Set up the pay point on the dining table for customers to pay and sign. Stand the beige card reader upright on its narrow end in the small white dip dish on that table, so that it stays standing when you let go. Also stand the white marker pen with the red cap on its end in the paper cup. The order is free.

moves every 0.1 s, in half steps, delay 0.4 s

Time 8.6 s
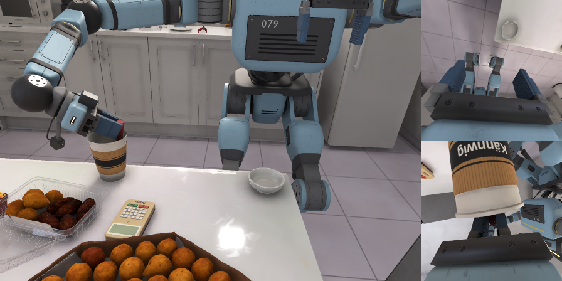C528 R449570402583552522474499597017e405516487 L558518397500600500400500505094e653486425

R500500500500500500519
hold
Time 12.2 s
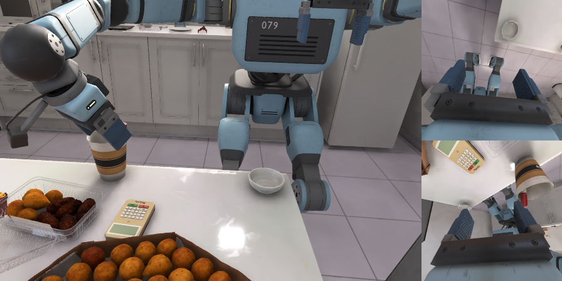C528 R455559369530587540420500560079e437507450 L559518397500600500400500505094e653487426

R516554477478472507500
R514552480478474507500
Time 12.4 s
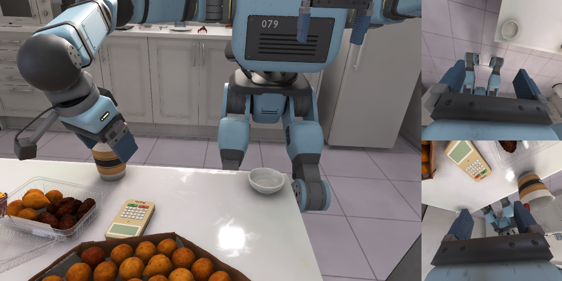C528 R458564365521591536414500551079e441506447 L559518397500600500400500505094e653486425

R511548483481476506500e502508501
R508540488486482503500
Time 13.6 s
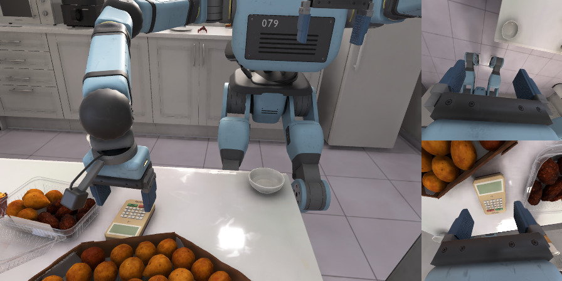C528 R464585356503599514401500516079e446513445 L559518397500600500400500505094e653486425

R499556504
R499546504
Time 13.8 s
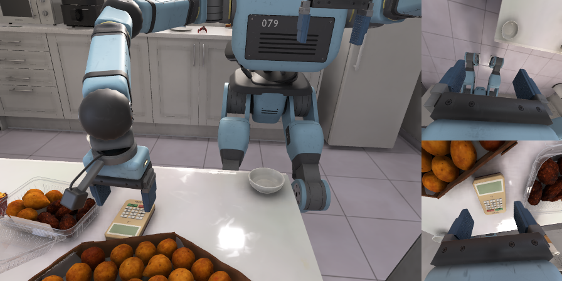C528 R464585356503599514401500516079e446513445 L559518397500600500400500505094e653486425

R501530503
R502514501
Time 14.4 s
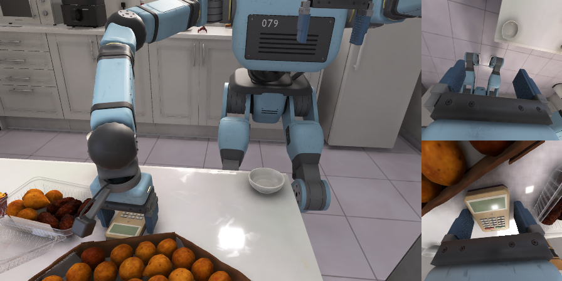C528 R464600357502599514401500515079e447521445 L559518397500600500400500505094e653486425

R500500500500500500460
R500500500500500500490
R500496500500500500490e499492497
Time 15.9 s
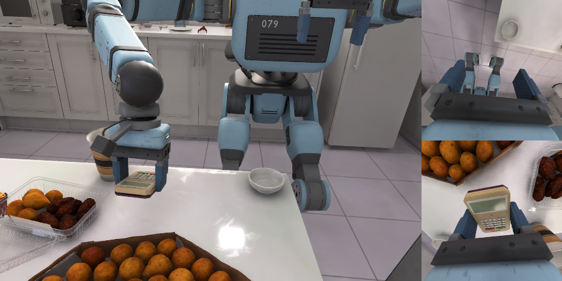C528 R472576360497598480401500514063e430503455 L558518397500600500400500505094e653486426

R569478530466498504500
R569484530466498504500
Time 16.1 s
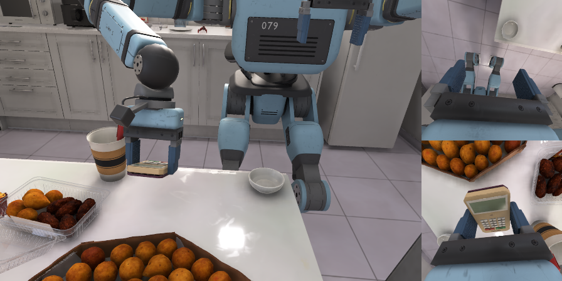C528 R478570362496594466401500513063e427499458 L559518397500600500400500505094e653487426

R570492533465498505500
R571500531465498505500
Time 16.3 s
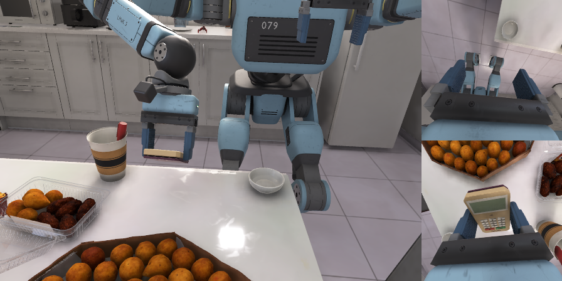C528 R484565365495589454401500511063e425497461 L558518397500600500400500505094e653487426

R571506531466498504500e521524476
R571510531464498502500e526526472
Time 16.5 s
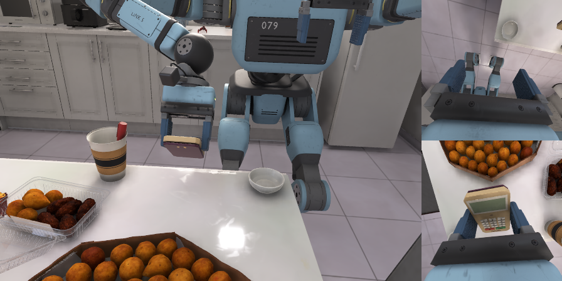C528 R492562369494582443401500511063e425496461 L559518397500600500400500505094e653487426

R570516533464496502500
R568522532463496504500
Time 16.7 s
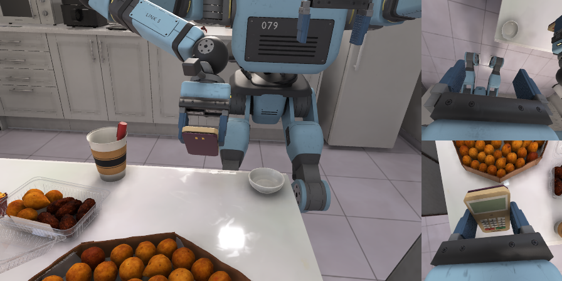C528 R500561372493573432400500510063e426497460 L559518397500600500400500505094e653487426

R566528531463498504500
R563532531464498502500
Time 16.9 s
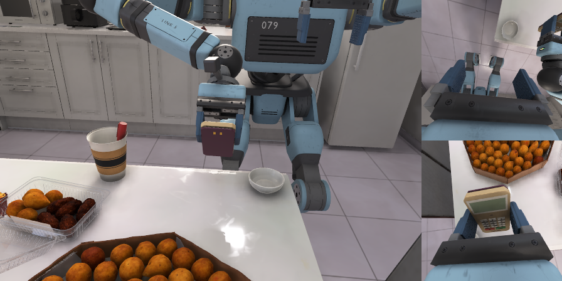C528 R508562376493563423400500509063e428500457 L559518397500600500400500505094e653486426

R559534528467498502500
R552534526469498503500
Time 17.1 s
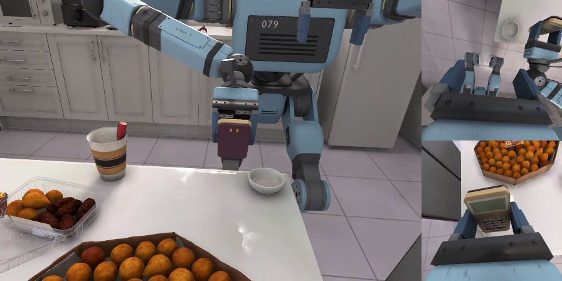C528 R515564380493552415400500508063e432504454 L559518397500600500400500505094e653486425

R540532520476498503500
R527524514484498501500e532524485
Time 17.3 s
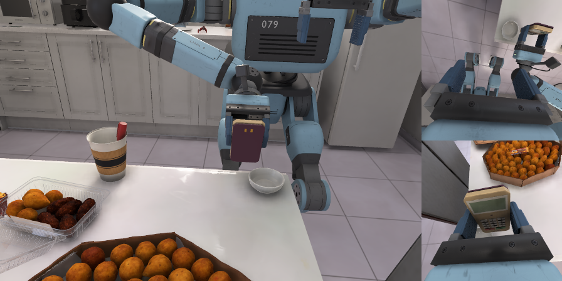C528 R521566382493543410400500507063e437510450 L559518397500600500400500505094e653486426

R514512507
R505504503
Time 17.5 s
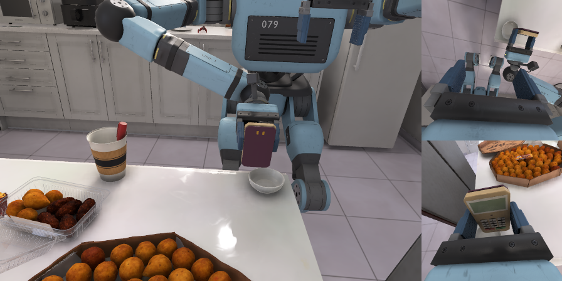C528 R529570387494527404400500507063e442517447 L559518397500600500400500505094e653486425

R500500500500500500500
hold
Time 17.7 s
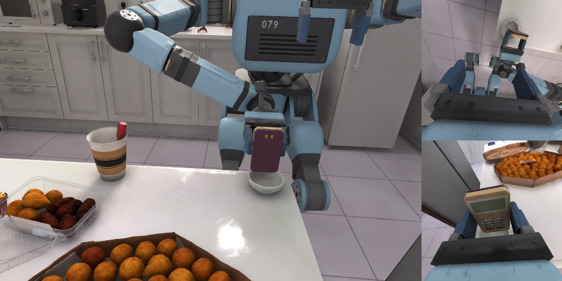C528 R534574389494518402400500506063e447522444 L559518397500600500400500505094e653486425

hold
hold
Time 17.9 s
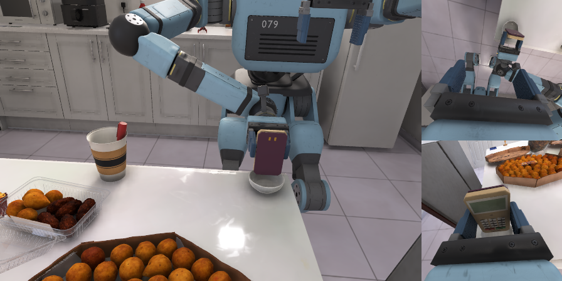C528 R536576390495515401400500505063e450523443 L559518397500600500400500505094e653486425

R500514500
R498528499498500499500
R498532499
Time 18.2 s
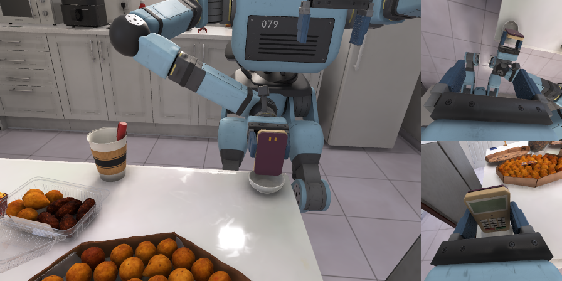C528 R536576390495515401400500505063e450523443 L559518397500600500400500505094e653486425

R500528500
R502520501
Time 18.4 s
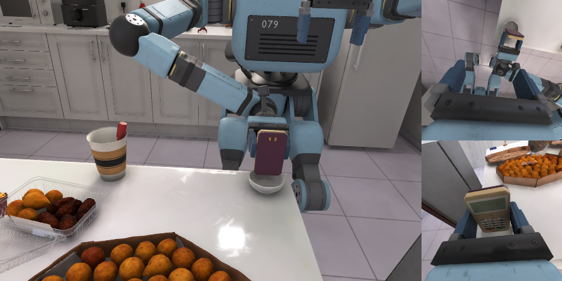C528 R536576390495515401400500505063e450523443 L559518397500600500400500505094e653486425

R500516500
hold
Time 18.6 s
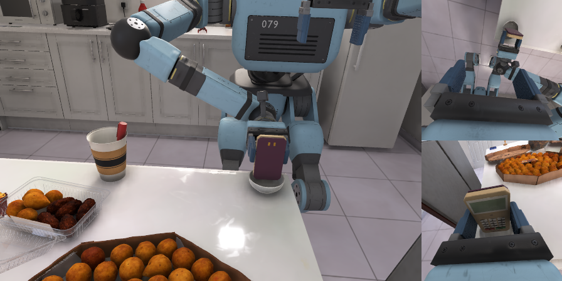C528 R536579390495514401400500505063e450525443 L559518397500600500400500505094e653486425

hold
hold
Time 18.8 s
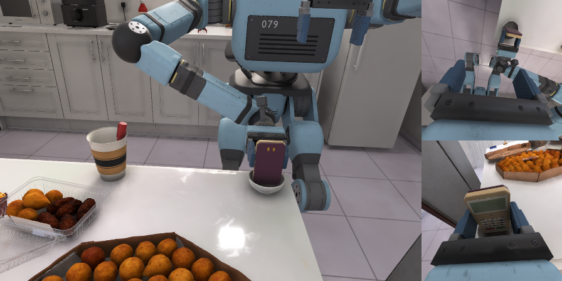C528 R536583390495514401400500505063e451527443 L559518397500600500400500505094e653486425

R500502500500500500527
hold
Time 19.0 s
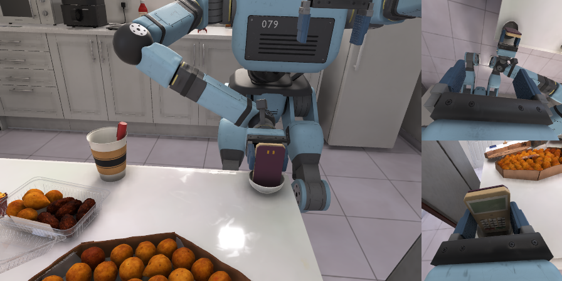C528 R536584390495514401400500505063e451529443 L559518397500600500400500505094e653486425

R500500500
hold
R500496507
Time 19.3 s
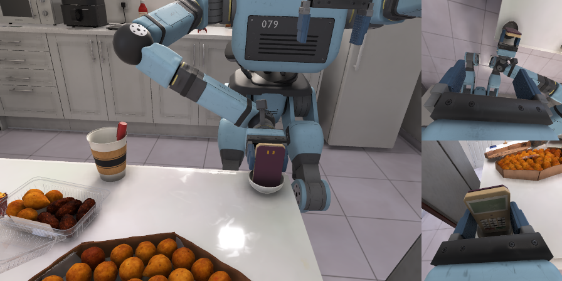C528 R536584390495514401400500505063e452529443 L559518397500600500400500505094e653486425

R501492523
R503482541e494494501
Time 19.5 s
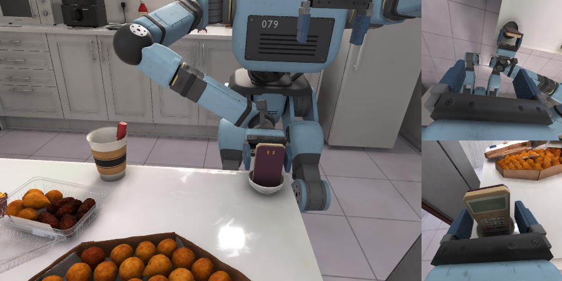C528 R536584390495514401400500505090e452529444 L559518397500600500400500505094e653486425

R503468556e492488502
R503456563e489484502
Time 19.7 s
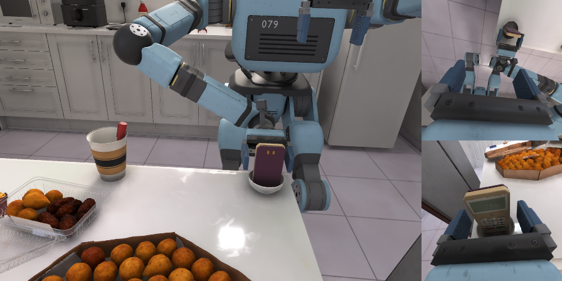C528 R536584390495514401400500505090e452529444 L559518397500600500400500505094e653486425

R504448561e492482502
R504452551
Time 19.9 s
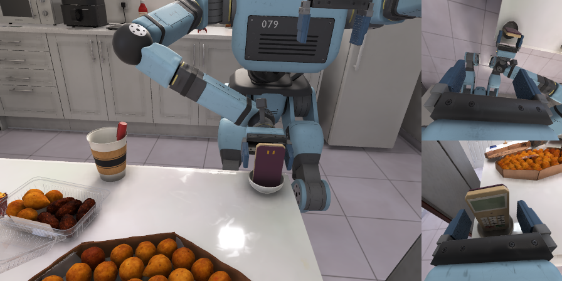C528 R536583392495514401400500505090e451529444 L559518397500600500400500505094e653486425

R503466538
R501482523
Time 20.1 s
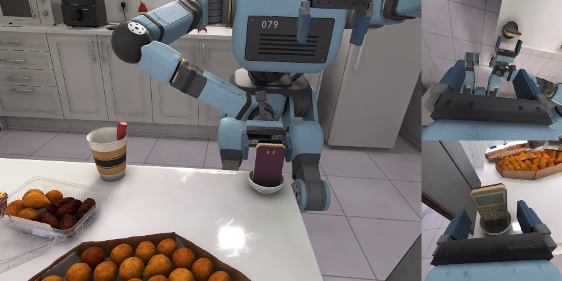C528 R536581397495514401400500505090e450527444 L559518397500600500400500505094e653486425

R500492507
hold
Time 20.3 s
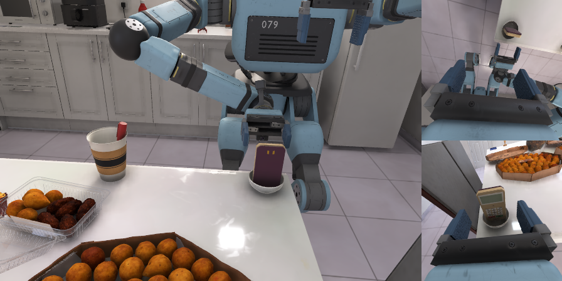C528 R537574405495514401400500505090e449525444 L559518397500600500400500505094e653486426

R500500500
hold
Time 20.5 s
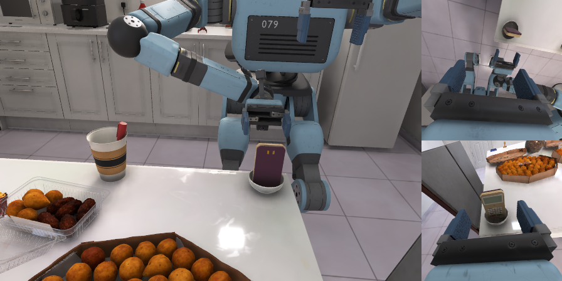C528 R537570410495514401400500505090e448524444 L559518397500600500400500505094e653486425

hold
hold
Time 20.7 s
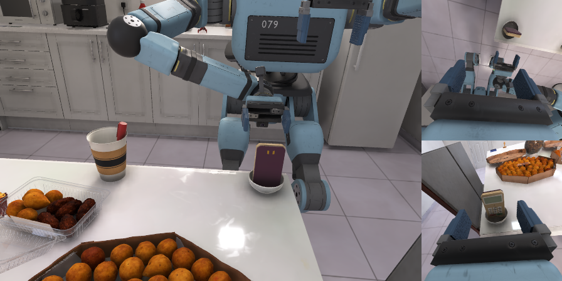C528 R537569411495514401400500505090e448524444 L559518397500600500400500505094e653486425

hold
hold
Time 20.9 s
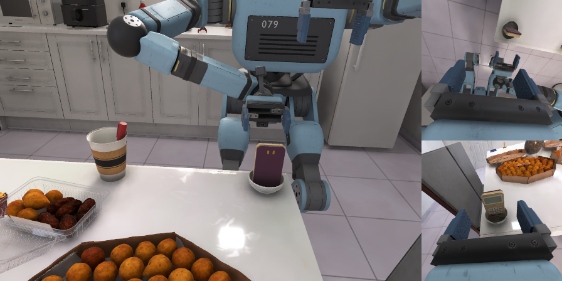C528 R537569411495514401400500505090e448524444 L559518397500600500400500505094e653486425

hold
hold
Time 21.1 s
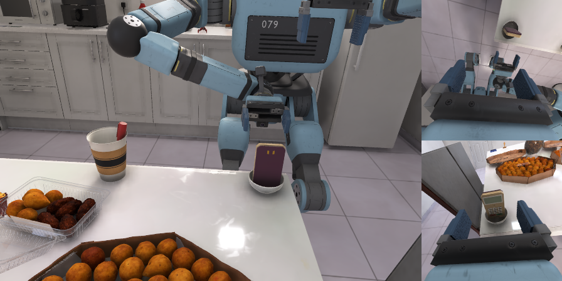C528 R537569411495514401400500505090e448524444 L559518397500600500400500505094e653486425

hold
hold
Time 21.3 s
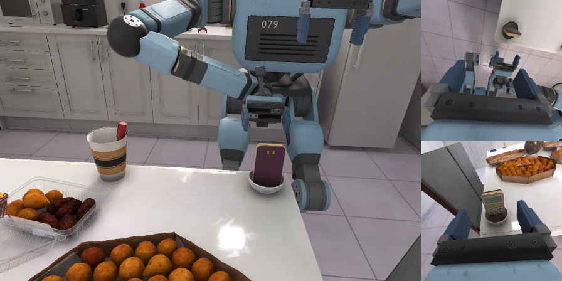C528 R537569411495514401400500505090e448524444 L559518397500600500400500505094e653486425

hold
hold
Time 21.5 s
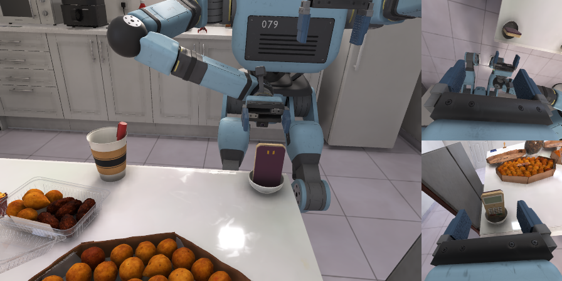C528 R537569411495514401400500505090e448524444 L559518397500600500400500505094e653486425

done
